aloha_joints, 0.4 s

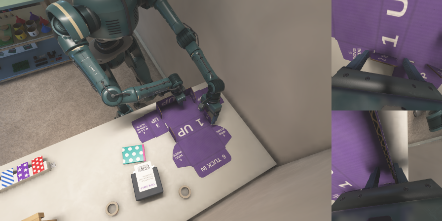R joints 56 10 -82 79 56 -72 1, 452 51 16, 10 20 -97, -92 39 -2, 39. L joints 59 1 -47 36 45 -73 -87, 631 75 35, 16 -16 -97, -92 33 -21, 96. Torso joints 390. Base. Camera 736 -440 915, -29 38 -88, 74 67 4
[1.027, 0.021, -0.824, 0.624, 0.777, -1.272, -1.515, 0.87, 0.975, 0.166, -1.431, 1.376, 0.971, -1.263, 0.021, 0.36, 0.390, 0.000, 0.000, 0.000]

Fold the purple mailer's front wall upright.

[1.040, 0.004, -0.821, 0.578, 0.781, -1.257, -1.534, 0.87, 0.961, 0.160, -1.429, 1.336, 0.988, -1.239, -0.012, 0.35, 0.389, 0.000, 0.000, 0.000]
